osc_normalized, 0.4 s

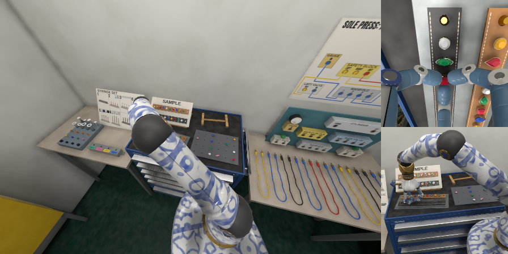R 517 276 993, 0 0 -100, 49 -87 0, 10, tips 0 -13 133, 12 6 133, -11 6 133. Base. Camera 18 138 1605, 66 -11 -74, -17 -99 0

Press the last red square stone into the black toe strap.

[0.000, 0.000, 0.000, 0.000, 0.000, 0.000, 1.00, 0.000, 0.000, 0.000, -0.009, 0.007, -0.001, 0.000, 0.000, 0.000, 0.000, 0.000, 0.000]
